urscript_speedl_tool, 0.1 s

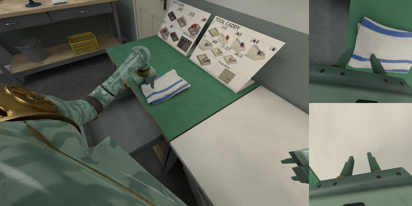R 468 473 82, 22 96 19, 20 14 -97, 40. L -43 497 486, 8 100 5, 85 -10 52, 60. Base. Head 38 52. Camera 1349, 0 79 62, 100 0 0

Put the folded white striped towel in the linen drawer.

speedl(in_tool([0.000, 0.000, 0.000, 0.00, 0.00, 0.00]), a=5) # right
rq_move(161) # right
speedl(in_tool([0.002, -0.002, 0.025, 0.00, 0.00, 0.00]), a=5) # left
rq_move(117) # left
set_base([0.000, 0.000, 0.00])
set_head([0.00, 0.00])
